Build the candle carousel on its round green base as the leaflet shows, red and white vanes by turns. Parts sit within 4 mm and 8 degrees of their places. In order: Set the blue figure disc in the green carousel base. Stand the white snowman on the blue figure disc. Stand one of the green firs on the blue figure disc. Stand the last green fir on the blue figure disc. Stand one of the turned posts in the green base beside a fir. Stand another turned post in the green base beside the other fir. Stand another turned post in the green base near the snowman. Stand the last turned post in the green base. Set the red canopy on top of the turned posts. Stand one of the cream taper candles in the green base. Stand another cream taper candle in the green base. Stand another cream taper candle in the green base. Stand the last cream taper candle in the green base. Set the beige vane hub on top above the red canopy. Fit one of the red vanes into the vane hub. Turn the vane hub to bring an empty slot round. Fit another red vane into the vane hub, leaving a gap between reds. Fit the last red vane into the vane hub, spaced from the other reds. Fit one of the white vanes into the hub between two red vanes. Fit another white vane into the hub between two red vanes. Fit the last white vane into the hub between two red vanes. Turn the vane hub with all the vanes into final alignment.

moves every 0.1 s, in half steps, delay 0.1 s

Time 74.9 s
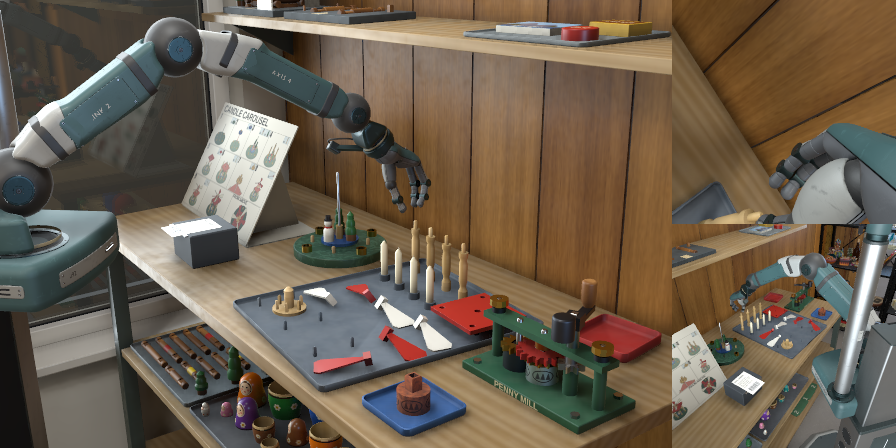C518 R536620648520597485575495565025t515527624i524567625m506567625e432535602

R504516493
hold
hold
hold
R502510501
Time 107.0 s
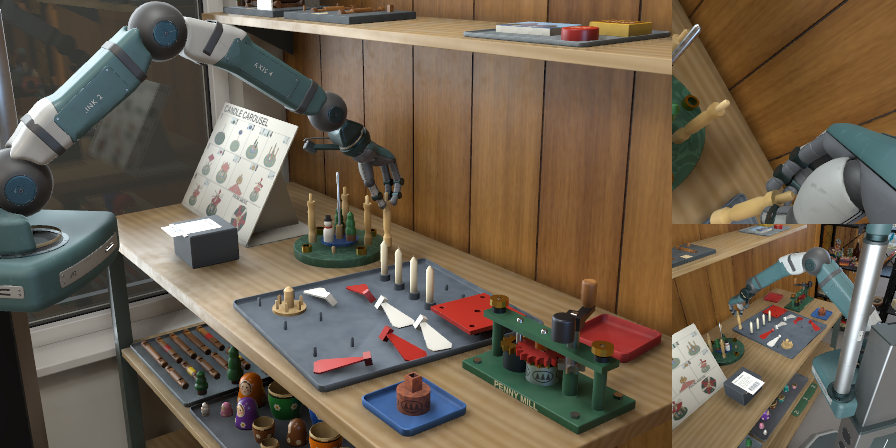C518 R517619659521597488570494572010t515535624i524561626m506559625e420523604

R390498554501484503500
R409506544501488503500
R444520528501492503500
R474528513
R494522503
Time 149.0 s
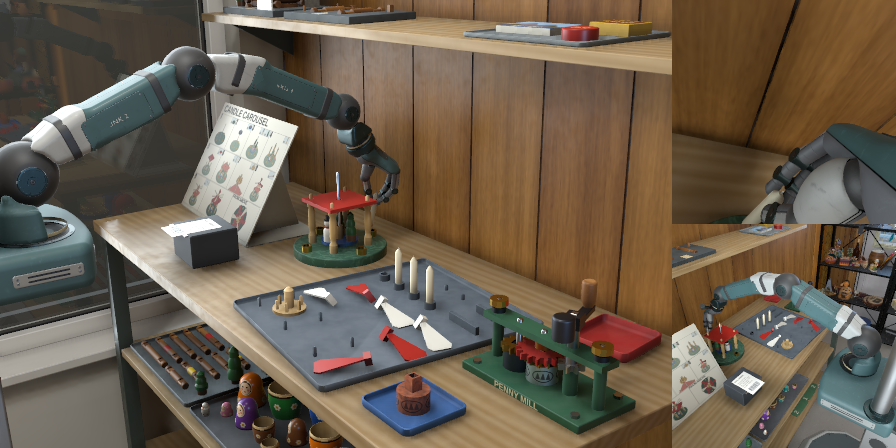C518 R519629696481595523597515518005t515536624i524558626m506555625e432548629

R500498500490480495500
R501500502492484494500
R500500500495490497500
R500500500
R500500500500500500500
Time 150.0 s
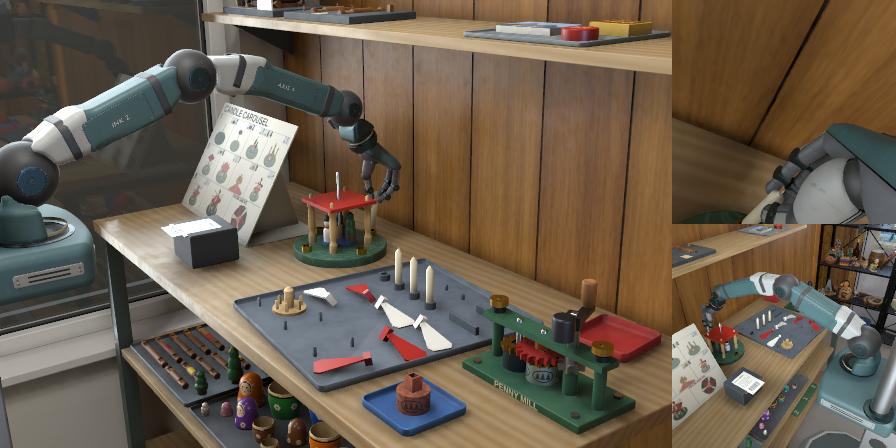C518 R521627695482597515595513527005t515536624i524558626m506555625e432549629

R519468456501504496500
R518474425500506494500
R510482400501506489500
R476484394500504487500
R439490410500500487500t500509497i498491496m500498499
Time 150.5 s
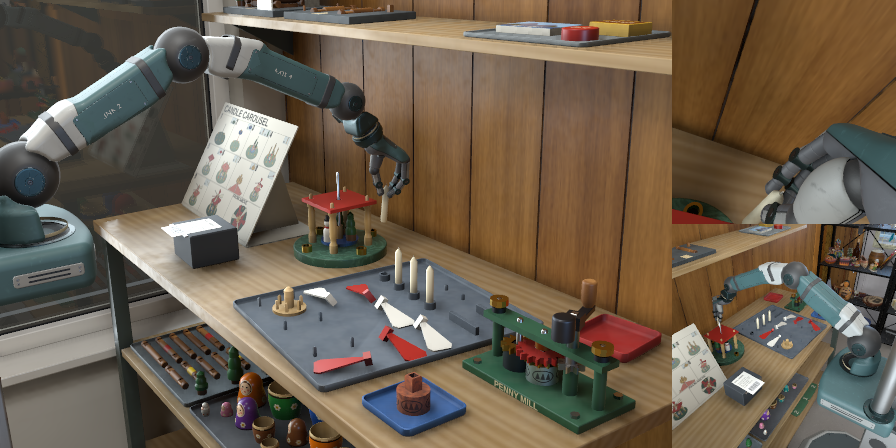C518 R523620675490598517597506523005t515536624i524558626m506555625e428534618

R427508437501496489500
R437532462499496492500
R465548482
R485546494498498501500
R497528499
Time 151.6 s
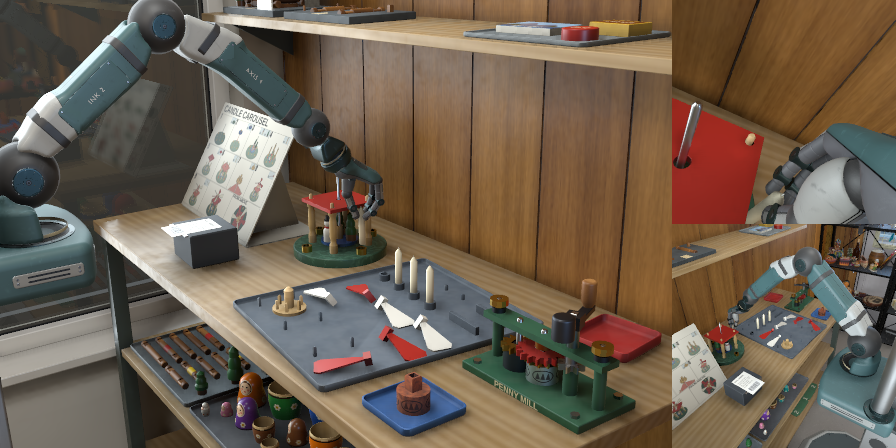C518 R510629666496599516597500525005t514536624i523558625m506555625e423525614

R506500494490492503500
R506502494492492501500
R504500494494494500500
R501500497
R500500500500500500500
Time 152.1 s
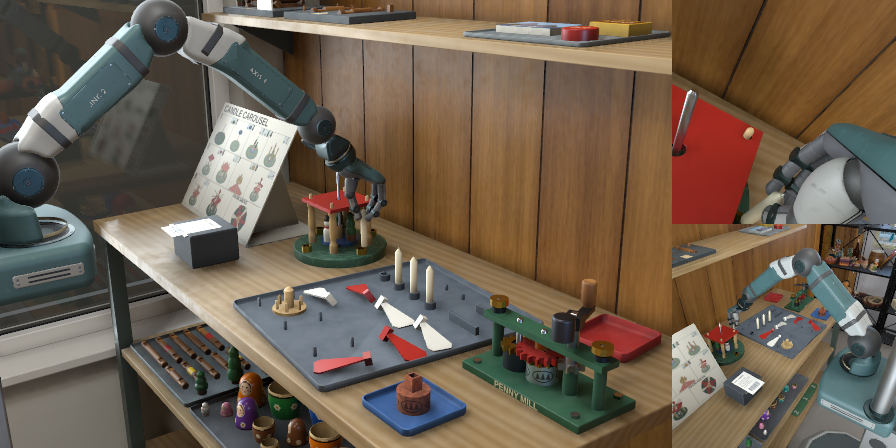C518 R512629664494599509595503531005t514536624i523558625m506555625e424526614

Rt501507498i499494498m501500500
R498500501
R494506508498498501500
R490510514498494501500
R492514513498496501500
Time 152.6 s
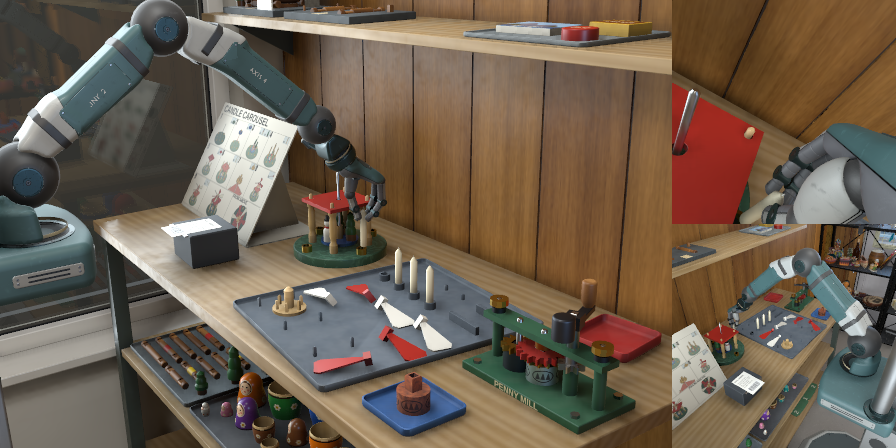C518 R511630665493599509595504532006t514536624i524558625m507555625e424527615

R497514505
R502510499
hold
Rt502508498i498493498m500498499
Rt502509498
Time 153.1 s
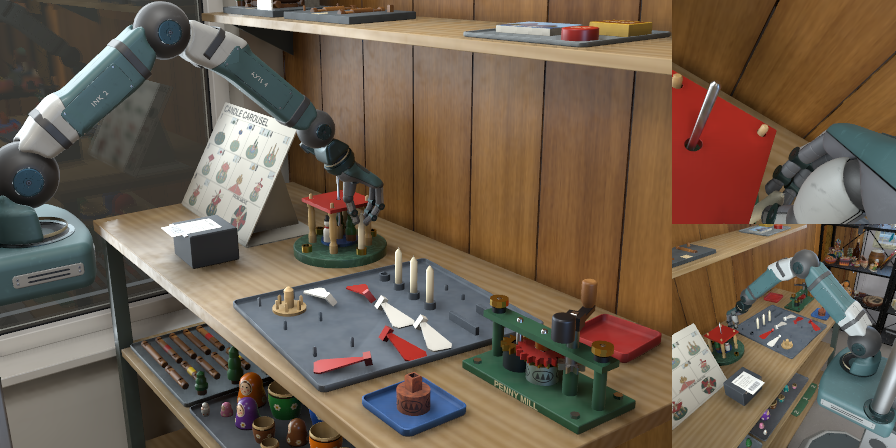C518 R510632666493599508594504533006t514536624i524558625m507555625e424528616

R500504500t503512496i498491497m500496498
R500510500t503515495i498490496m499495498
R500516500i498489496
R498520501
R498522501m500496498
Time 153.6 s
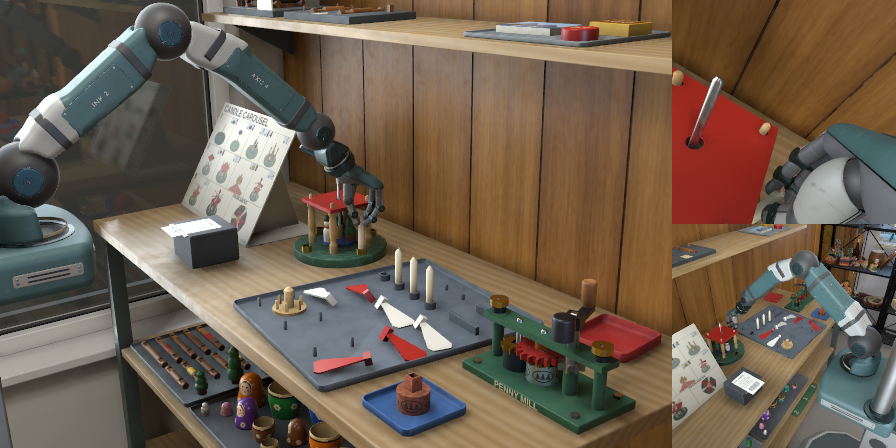C518 R510634667493599509594504533004t515537624i524558625m506554625e425529616

R497518499
hold
hold
R500512500499500503500
hold
hold
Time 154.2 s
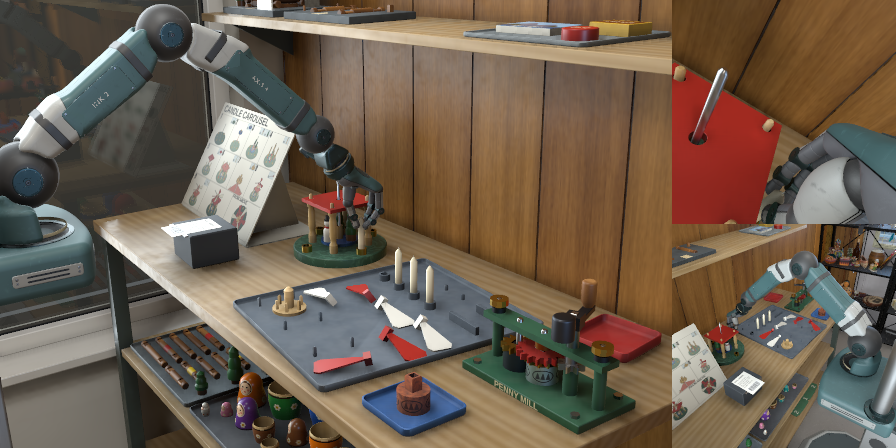C518 R510634667493599508594504533004t515537624i524558625m506554624e425529616

R499508498t502511496i498492497m500498499
R499504498t501504499i499497499m500499500
R499502498t500499500i500501500m500501500
R499498496t500497500i500503500m500503500
R503490484500502500500t500495500i500505500m500506500
R510478472500506500500t500494500i500505500m500509500
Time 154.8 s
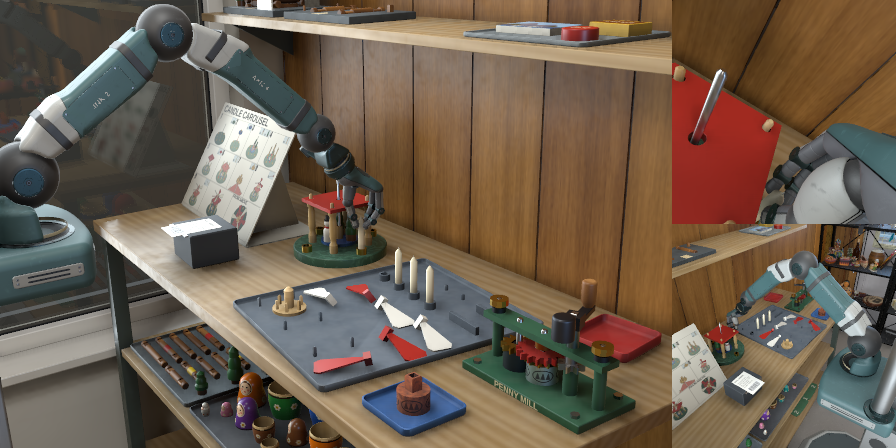C518 R510634666492599508594504533009t515534624i524560625m506556624e425528616

R513466462500508500500t500496500i500504500m500507501
R516458459500510500500t500497500m500505501
R523464442505518503500
R531476421509530503500
R539490395516544505500
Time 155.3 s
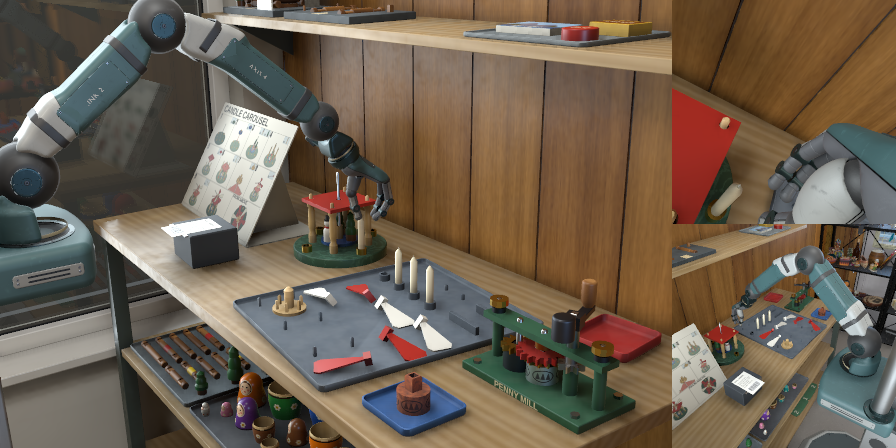C518 R515626654493599511597505522021t515529624i524565625m506564625e424524609

R546496378519552506500
R550498368520554504500
R549498366520554504500
R549498366520554504500
R549500366521554501500m501501500
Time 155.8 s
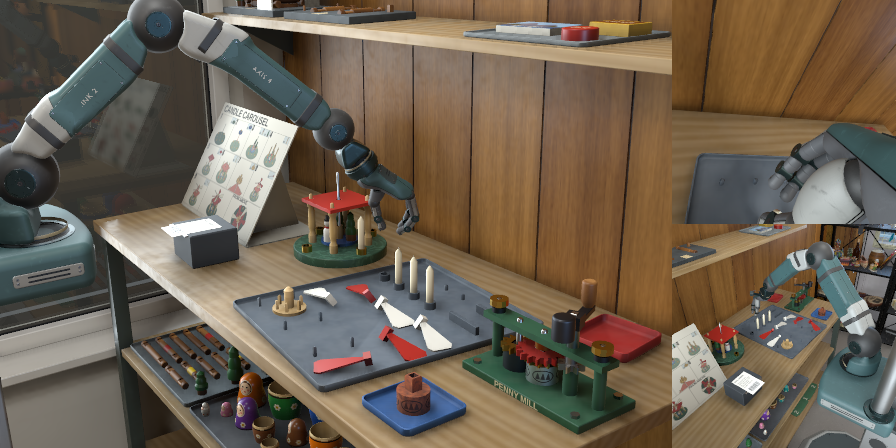C518 R527624624498595531597509477021t515529624i524565625m506564625e427524596

R543504374519550500500
R538508389517544501500m500501500
R525518427511528501500
R513526462504512499500
R504520486
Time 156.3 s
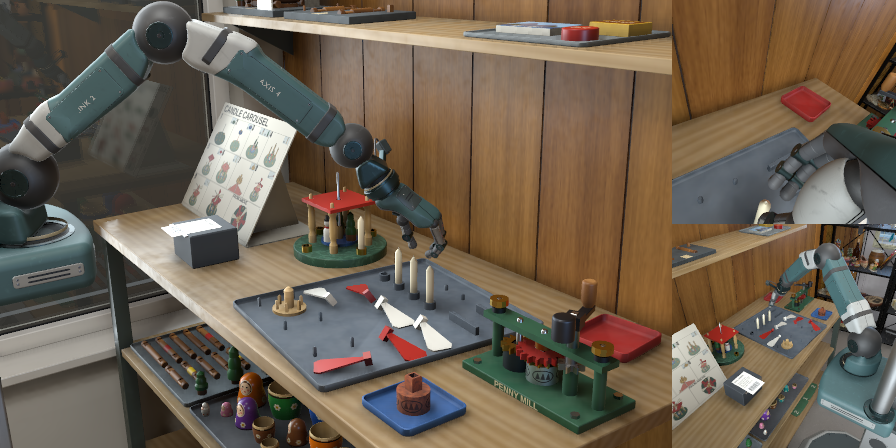C518 R536627599511590543582516446022t515529624i524565625m506565625e432528587

R501508496500502500500
hold
R499500498500500500500
R501502502
R508506510500498500500
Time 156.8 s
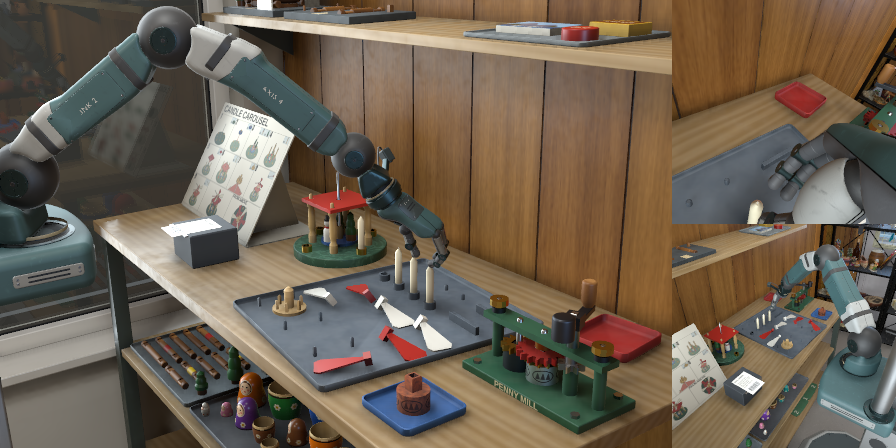C518 R537628598512589543582516445022t515529624i524565625m506565625e432528587

R512512517500496500500
R511528515
R508538510
R501542504
R501534502
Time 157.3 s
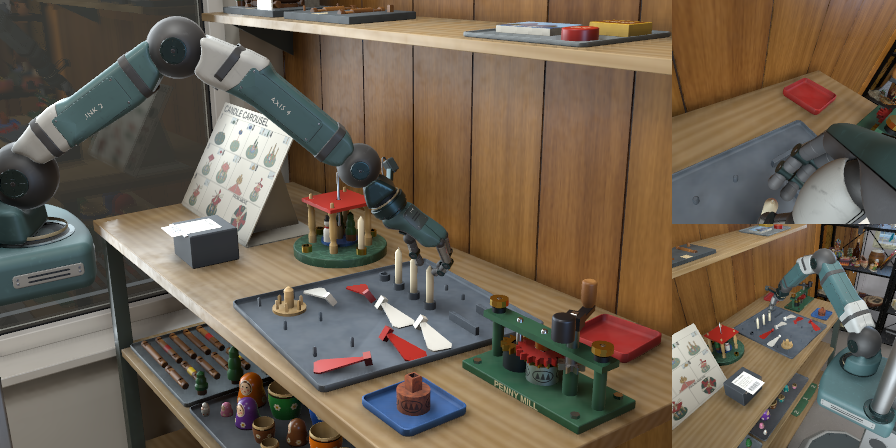C518 R539636601511589543583516446022t515529624i524565625m506565625e436533588

R500520500
hold
hold
Rt500504500i500495500m500495500
hold
Rt500504500i500494500m500495500
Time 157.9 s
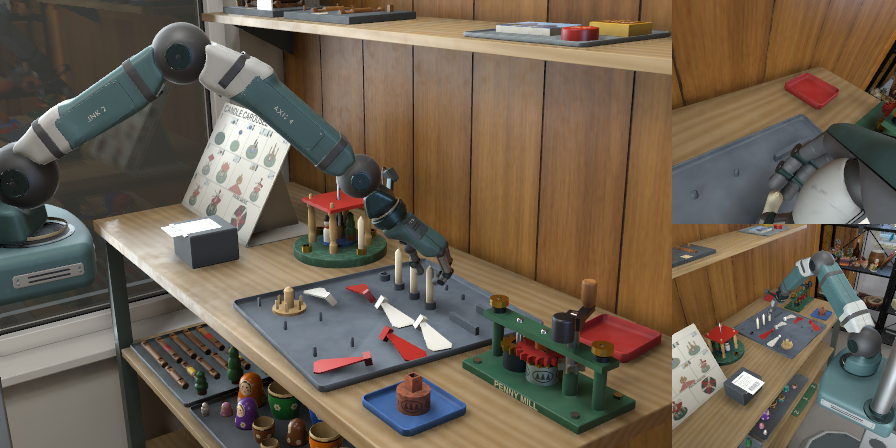C518 R539638601511589543583516446018t515530624i524563626m506563625e437535588

Rt500504500i500494500m500495500
Ri500494500m500495500
Rt500503500i500494500m500495500
Rt501500500i499498500m500499500
R500502500t501506498i499497498m500498498
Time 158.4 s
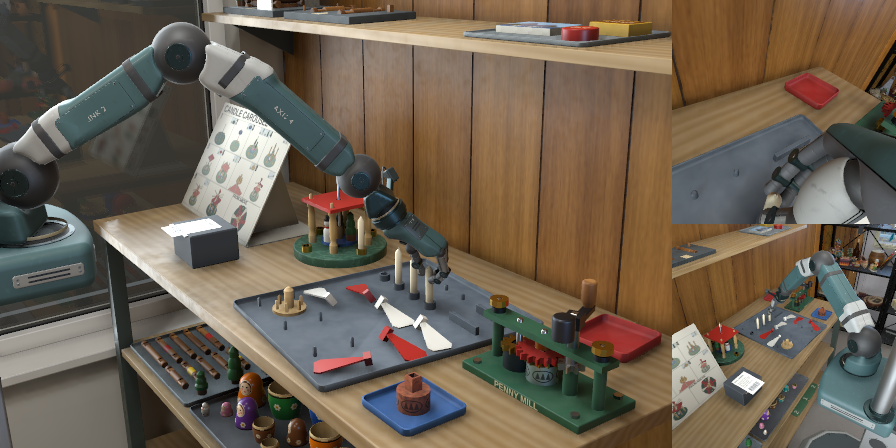C518 R539638601511589543583516446009t515533625i525556626m506557626e437535588

Rt501511497i499496498m500497498
Rt501513496i499495498m500496498
Rm500495498
Ri498493498m500494498
Rm500493497
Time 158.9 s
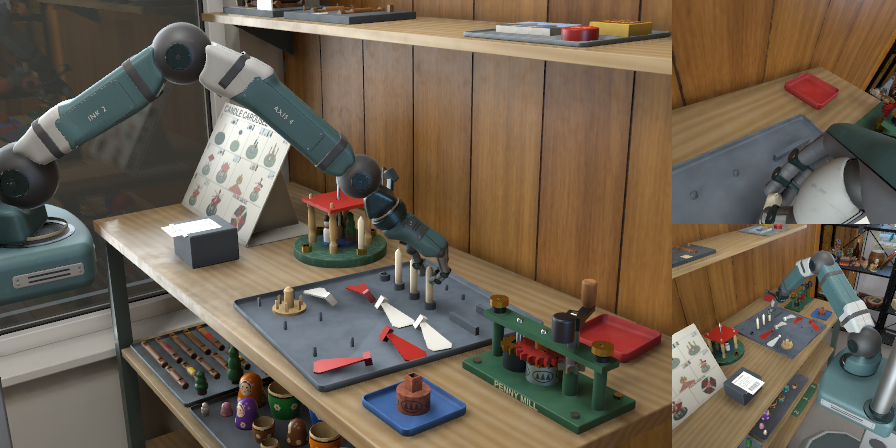C518 R539638601511589543583516446007t515535624i524557626m506558626e437535588

hold
hold
R499482503
R502464506
R510454524500496500500
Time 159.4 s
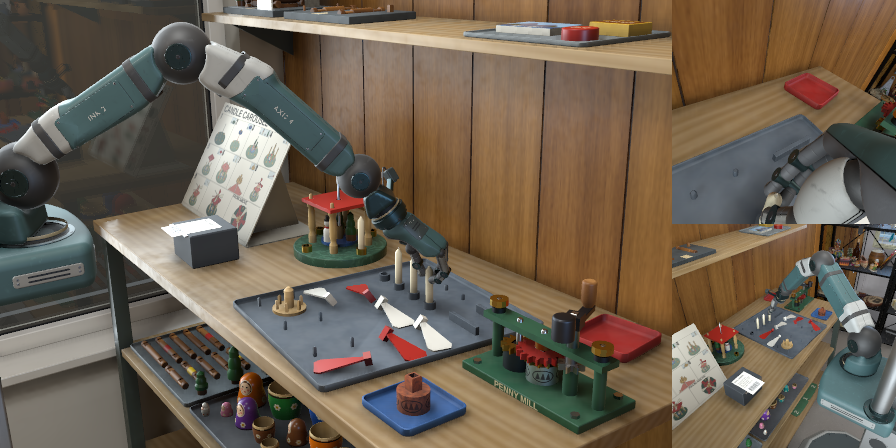C518 R539636601511589543583516446007t514535624i524556626m507558626e436533588

R522456549500490500500
R530470587498484501500
R531482616498480501500
R515486632498476501500
R496484636498476501500
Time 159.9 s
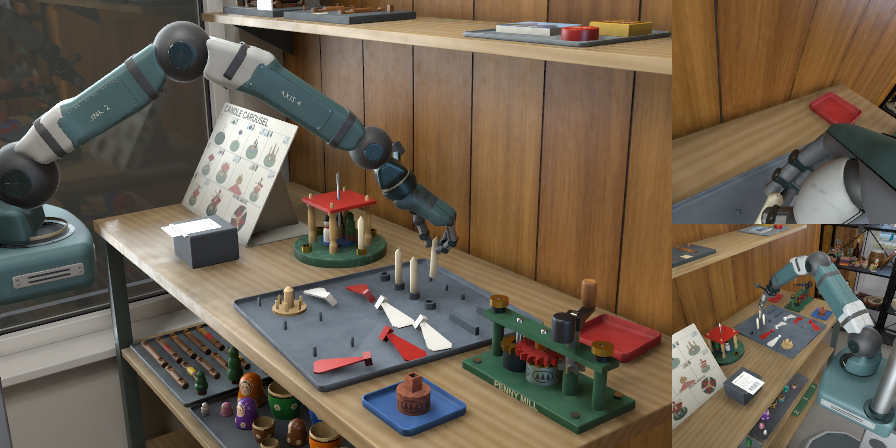C518 R545628621505590543589516457007t514535624i524556626m507557625e438537597

R477484636498476501500t503511497m499494497
R465484633498476501500
R456486630498476501500
R452484629498474501500
R450484630498474501500
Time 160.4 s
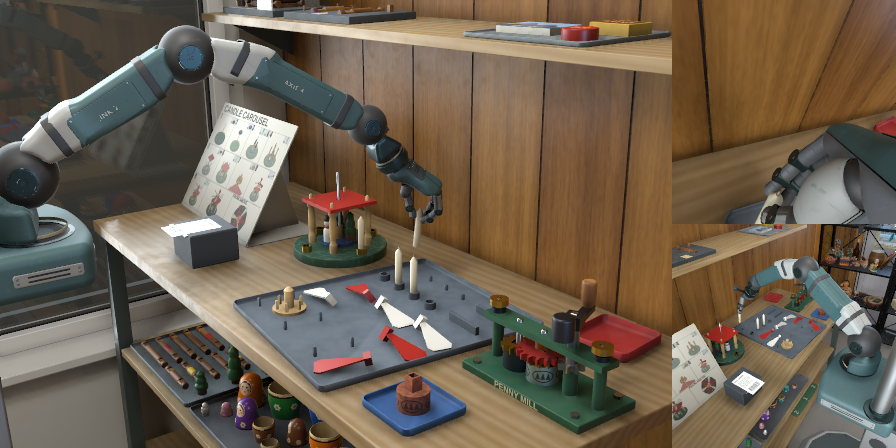C518 R537624654495591541596516477006t515535624i524556626m506556625e434537611

R450486630498476501500
R449488628498476501500
R448490626498476501500
R455506614498478501500
R461526595498482501500
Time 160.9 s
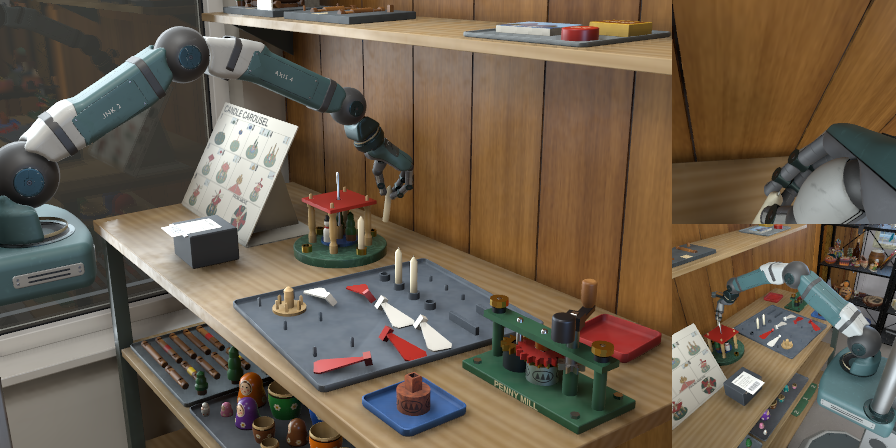C518 R524621687486592536599516498006t515535624i524556626m506556625e430541624

R476540556
R489540525500496500500
R497528505
Rm500496498
hold
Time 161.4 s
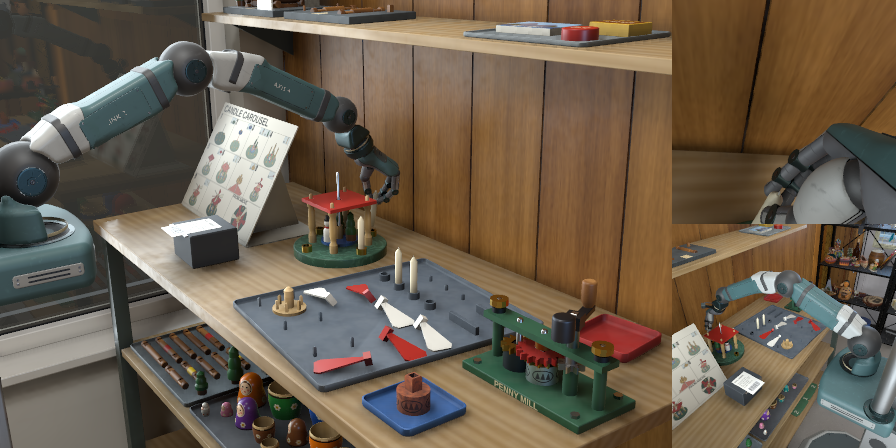C518 R520630697483592534599516505006t515535624i524556626m506556625e431546628

hold
hold
hold
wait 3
R501498497497496499500
R501498497494492500500
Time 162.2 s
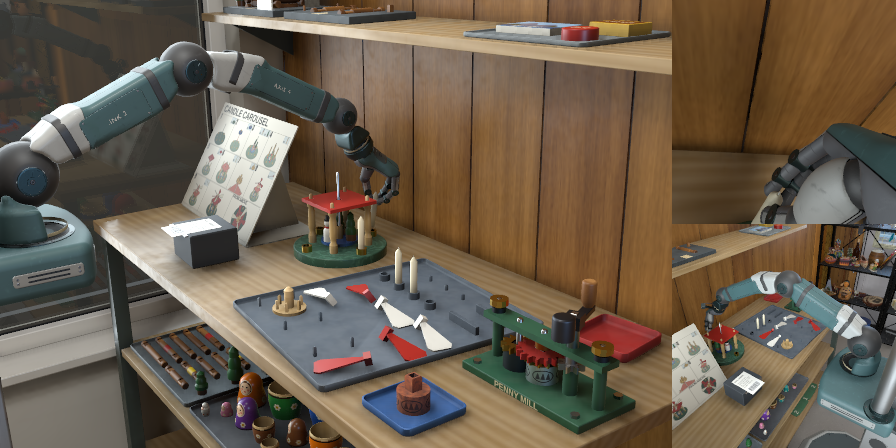C518 R520629697483593534599516506006t515535624i524557626m507556625e431546628

R499498498494490500500
R499500498494490500500
R500500500496492499500
R500500500
R500500500500500500500
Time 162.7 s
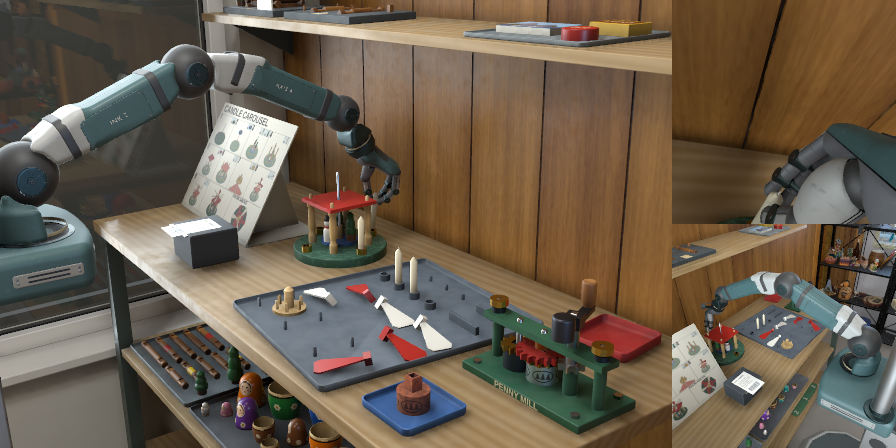C518 R520629696481594528598516511006t515535624i524557626m507556625e432547628

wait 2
R498502501
R498504501
R498506501
R500508500
R502512499
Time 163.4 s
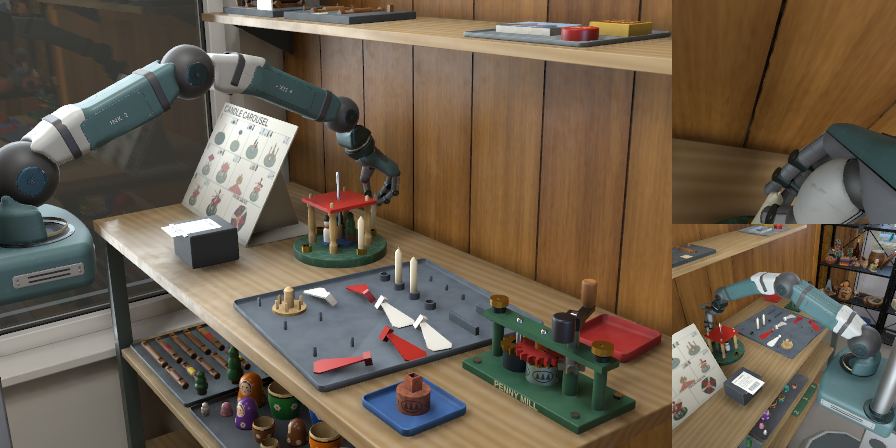C518 R519630696481594528598516511006t515535624i524557626m507556625e432548629

R502512499
hold
hold
R500492500
R500484500
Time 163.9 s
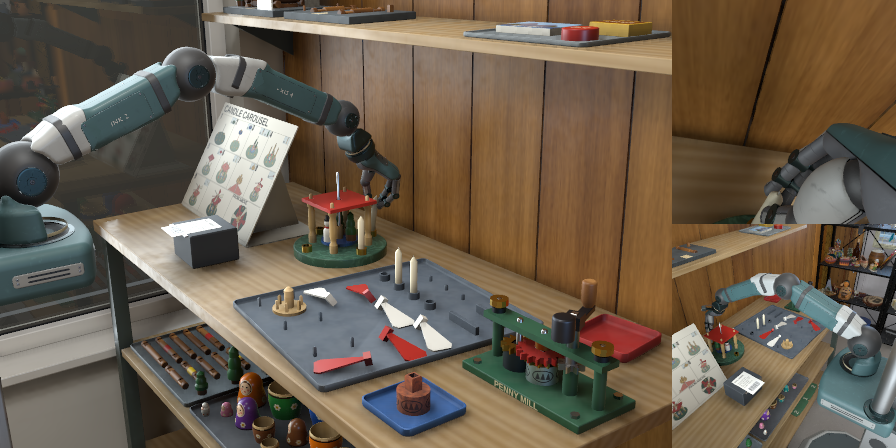C518 R519632696481594528598516511006t515535624i524557626m507556625e432548629

R500482500m499497499
hold
hold
hold
R498502501497496499500
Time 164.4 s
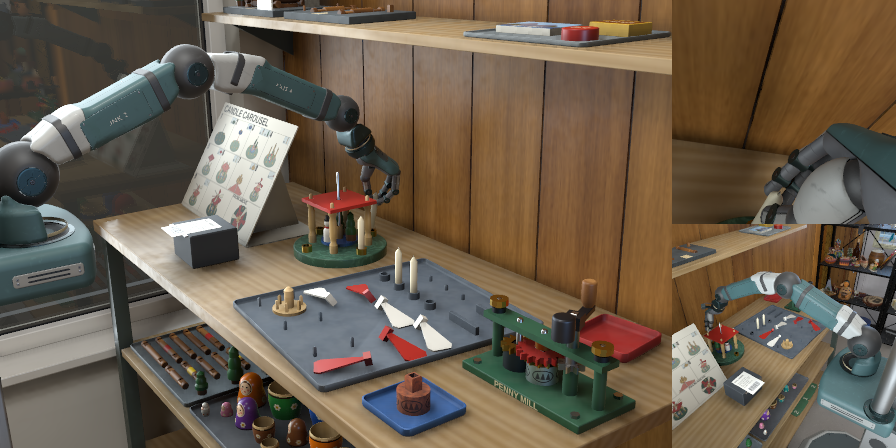C518 R519629696481594528598516511006t515535624i524557626m506556625e431547628

R499506503497494499500
R499506503
R501506502499498498500
R500504500t502508498m500498500
R500506500500500500500t501506498i499494497m500499500
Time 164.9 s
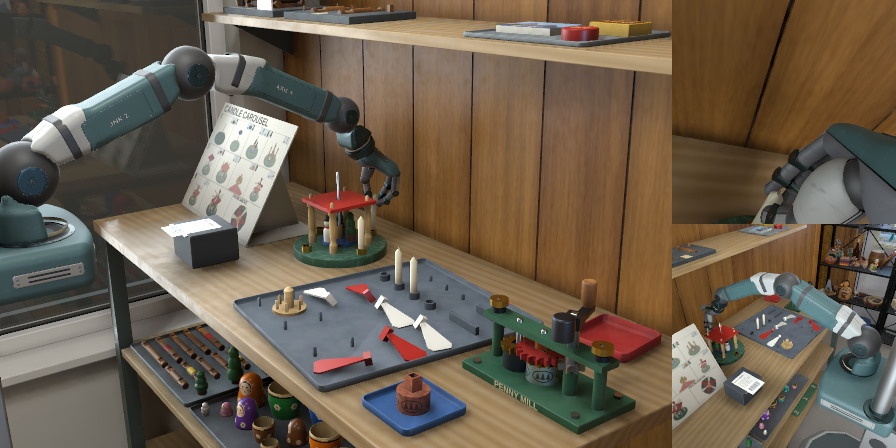C518 R519631696482595526598515514006t515536624i524557626m506556625e432548629

R500508500
R502510499
R502508499
hold
Rt501508498i498493498m500498499
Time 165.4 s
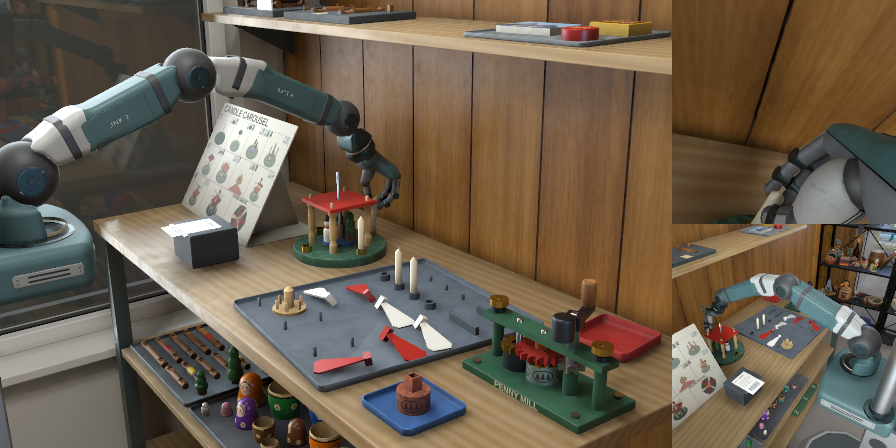C518 R520632696482595527598515514006t515535624i525557625m506556625e432549629

Rt502509498
Rt502512496i498491497m500496498
R497506499499504504500t502514495i498490496m500495497
R497506499500506506500t502515495
R499508498501508508500i497489496m500494497
R499508498499510511500
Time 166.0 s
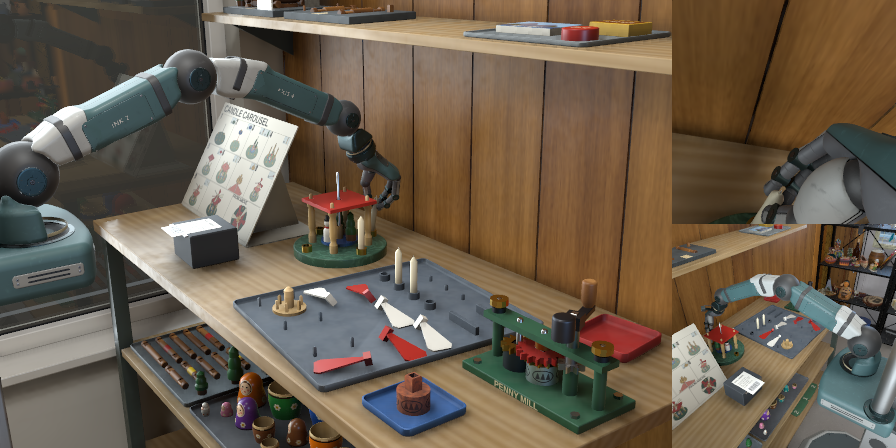C518 R519632696480594528598518510005t515536624i525556625m506557625e432550629

R497510499500510513500
R496510499499512511500
R496512499499512511500
R496512499499510511500
R496512499497510511500
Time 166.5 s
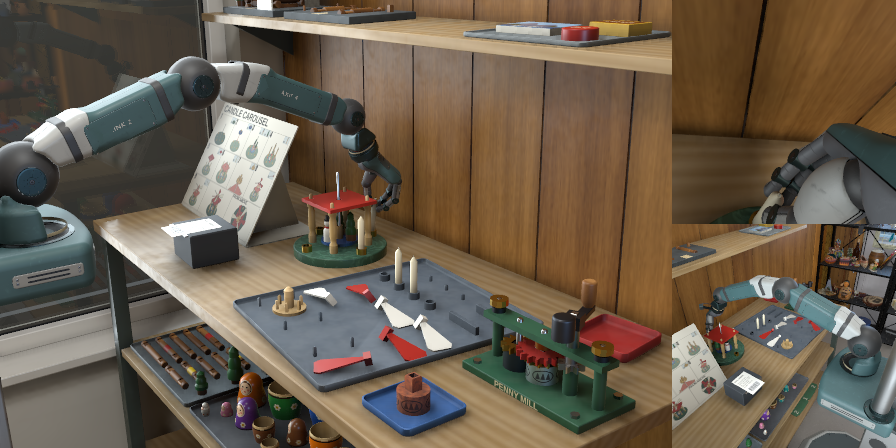C518 R519633696474592530596527501006t514535624i524555625m506557625e434554630

R496512499497512511500
R496514499499512511500t505516494i498492497m500492497
R494514502497512511500
R494514500497510511500
R494514502497510511500
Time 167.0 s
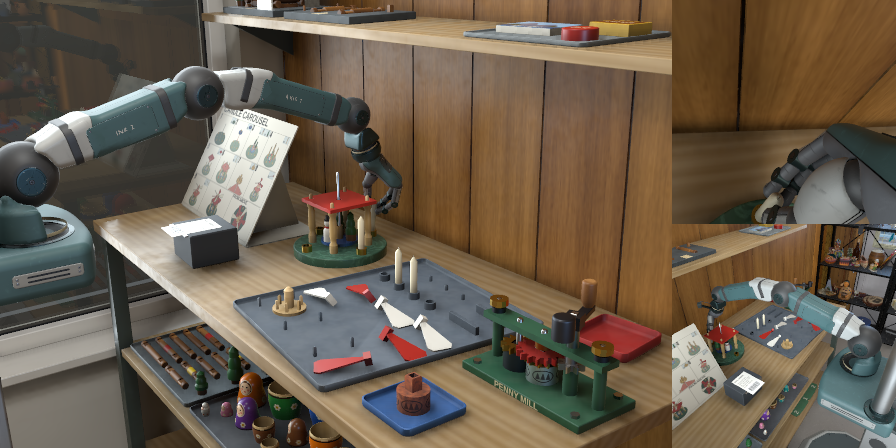C518 R519634695469590532593535492007t514535624i524555625m507558626e435559630

R494514500497510511500
R494514502497510511500
R494512502
hold
hold
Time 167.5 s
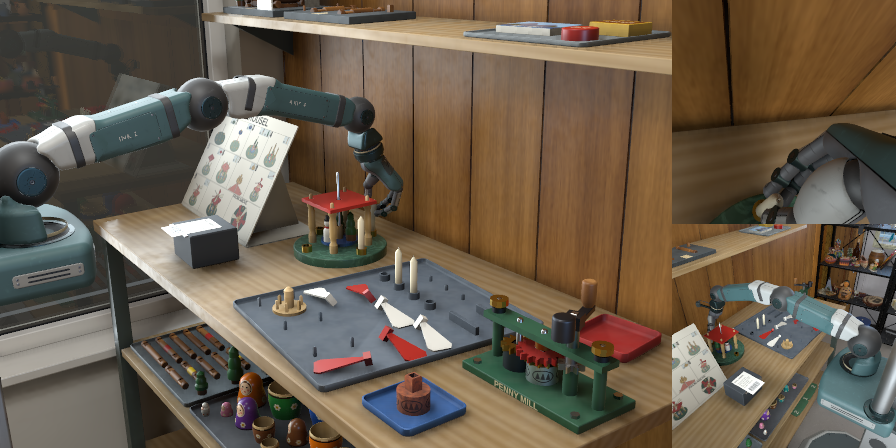C518 R519635695466588533590540486007t514534624i524554625m507558626e436563631

hold
R495506504t504514496i498495498m499492497
R495502504t501505499i499498499m500497499
R495498504t500499500i500501500m500501500
R495494504t500497500i500503500m500503500
R496482501t501495500i500505500m500505500
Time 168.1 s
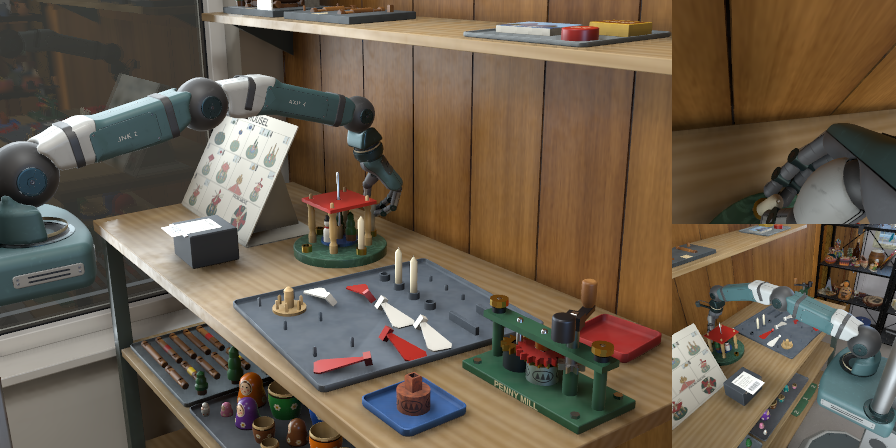C518 R518635696465588533590541485011t513532624i524556625m507560626e436563631

R498466501t502494500i501510500m500507499
R499446496t501498500i500509500m500505499
R502438487499496496500t501500500i499505500m500502499
R505440458499484490500
R508454428496472482500m500499500
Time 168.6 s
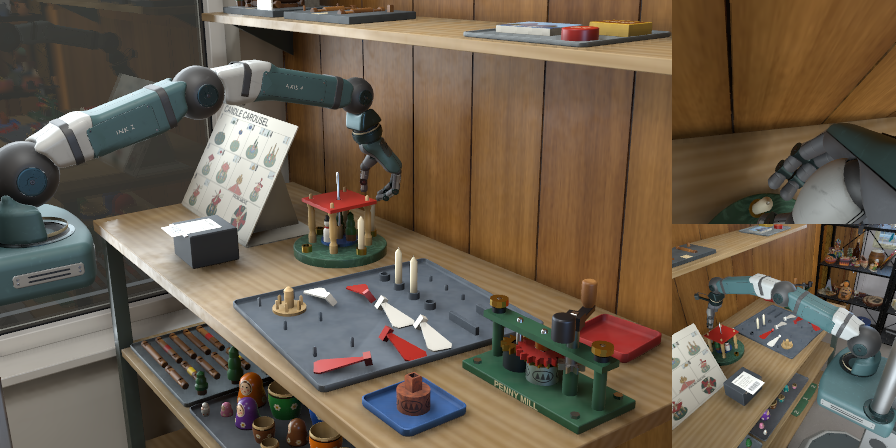C518 R518622692467589531592538489022t515528624i524565625m507566625e434553628

R510474402492464475500
R512492387488460470500
R512502381484458470500
R512504381481460468500
R511504379479462469500
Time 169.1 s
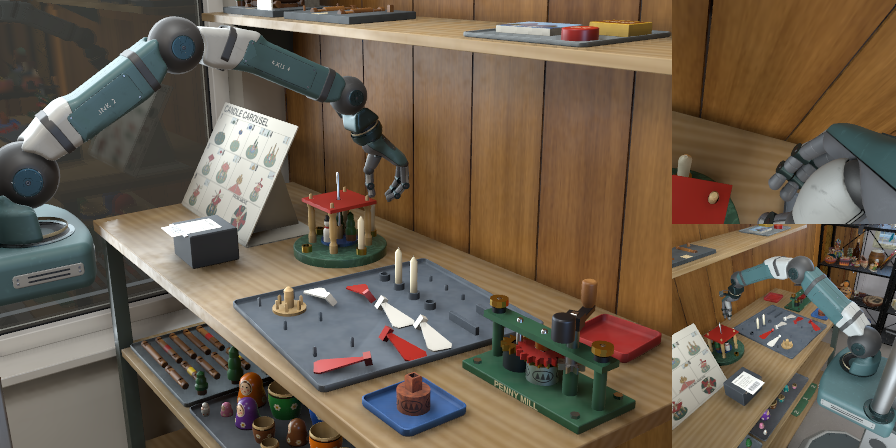C518 R522619663484598511597514520021t515529624i524565625m506565625e429531614

R509504379475462468500
R511504379471464469500
R510508383469466470500
R509524398472472473500
R508540420476478478500
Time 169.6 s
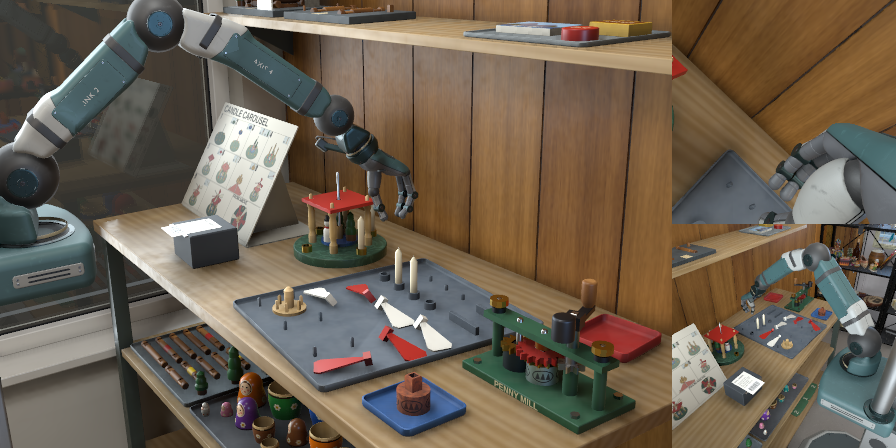C518 R525622633512598487588496548021t515529624i524565625m506565625e425522602

R505546452486488488500
R503540478492494496500
R502524493497498499500
hold
hold
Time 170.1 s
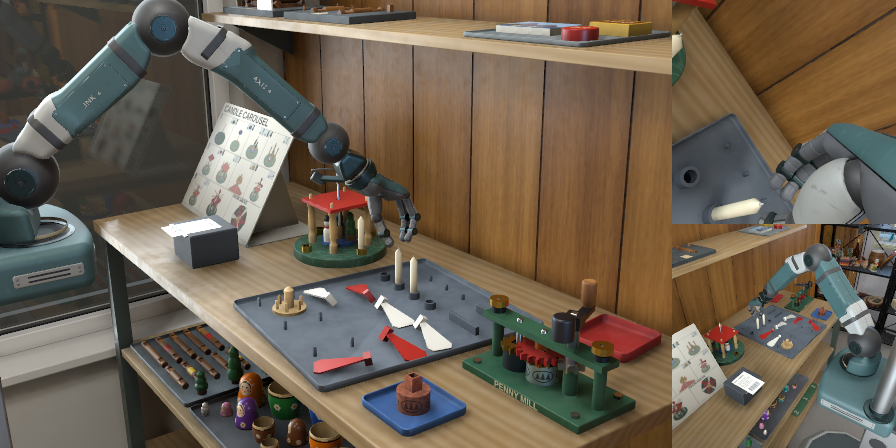C518 R526630626518596481584495553021t515529624i524565625m506565625e427525601

hold
R500516500
R499532503
R501540502
R501538502
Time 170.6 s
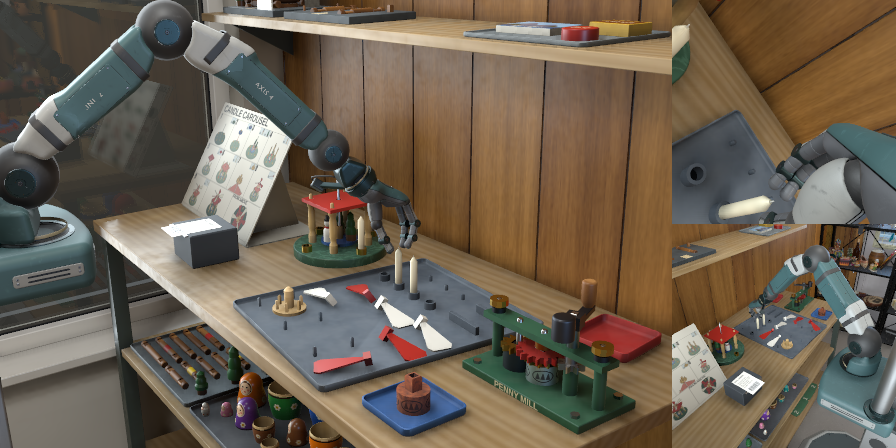C518 R526635627518596481584495553021t515529624i524565625m506565625e430527602

R500524500
hold
hold
Rt500505500i500496500m500496500
hold
Rm500495500
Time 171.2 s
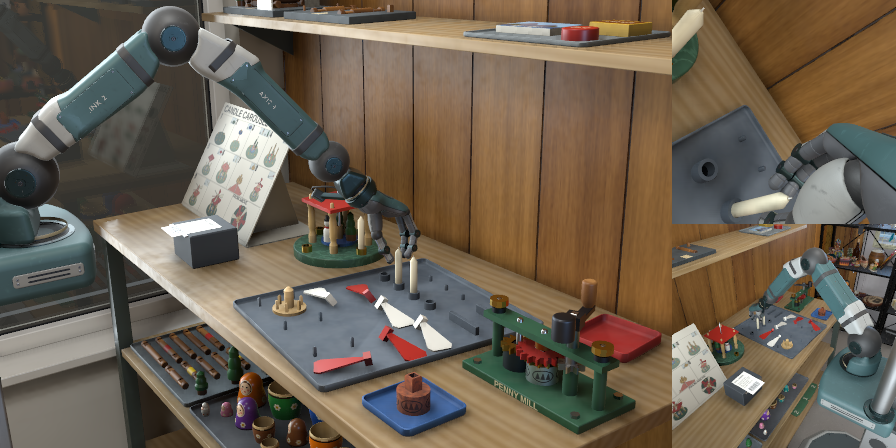C518 R526638627518596481584495553018t515531624i524563625m506563625e431529602

Rt500504500i500496500m500495500
Rt500504500i500496500m500495500
Rt500504500m500495500
Rt500499500i500496500m499500500
Rt500504499i500499500m500499499
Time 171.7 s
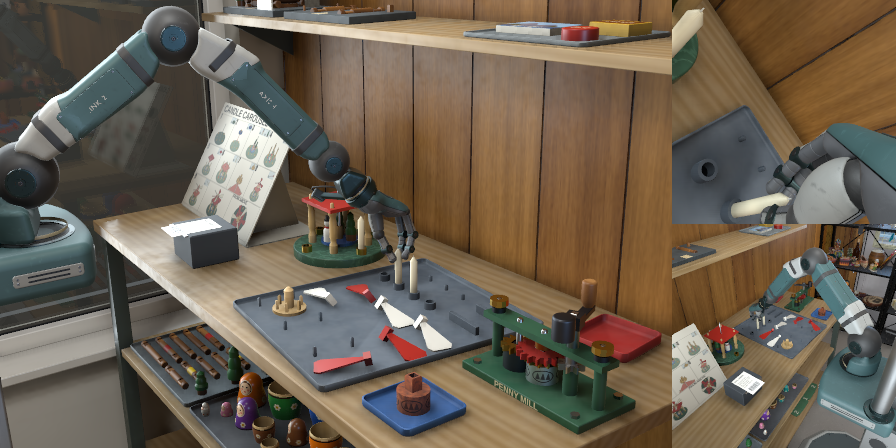C518 R526638627518596481584495553008t515535625i524559625m507557626e431529602

Rt501509497i499498499m500497498
Rt501512496i499498498m500495498
Rt501508498i499497499m500496499
Ri500496499
Ri499495499m500496498
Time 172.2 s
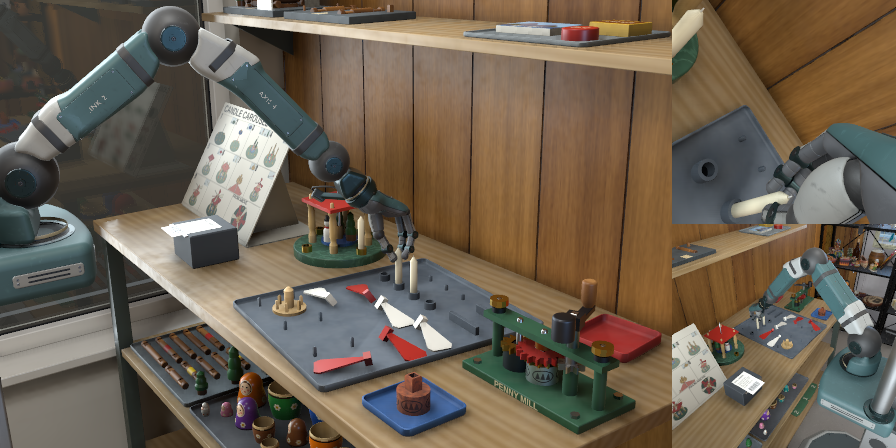C518 R526638627518596481584495553007t515537624i524559625m506557625e431529602

Rt501508498
hold
R500498500t501509497
R500484500
R500464500m499496498
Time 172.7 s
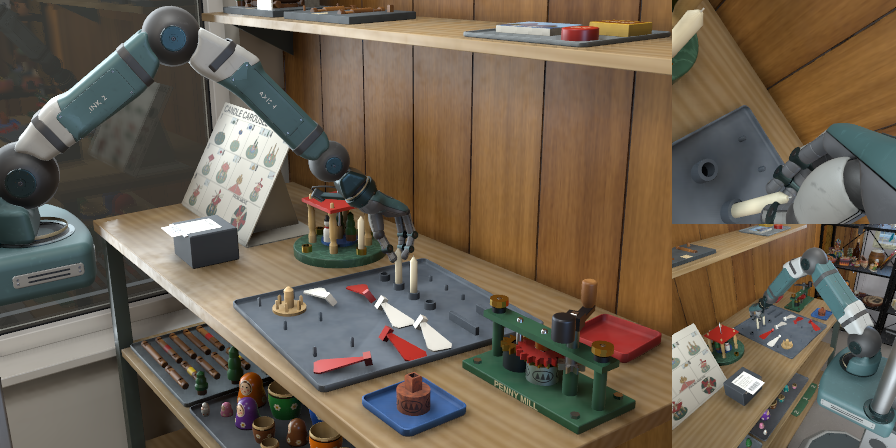C518 R526638627518596481584495553006t515537624i523559625m507557625e430528602

R497434503
R490410508500498500500
R475394519500496500500
R460392532500494500500t500507498m500497499
R442404548501490502500t500508498m500496499
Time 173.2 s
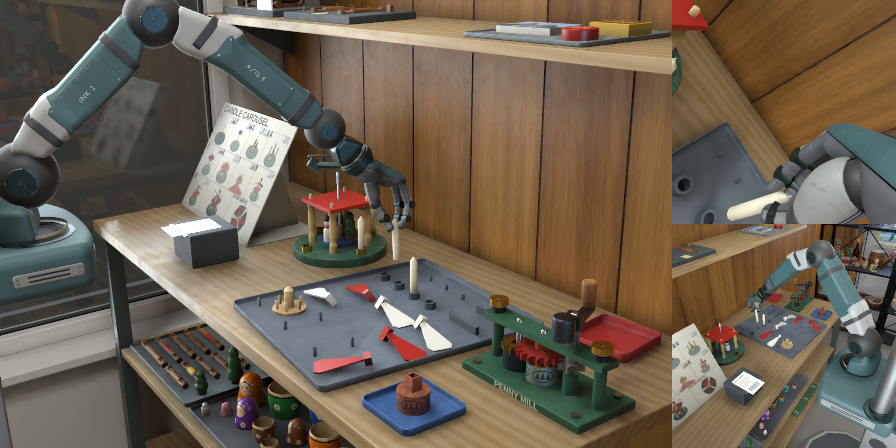C518 R523617629519596481583494555006t515537624i523559625m506557625e418516600

R427422561501486502500t500509497i499494498
R413444570501484502500t501511497m500495498
R407460576501482502500
R404476580501480502500
R401486583501478502500
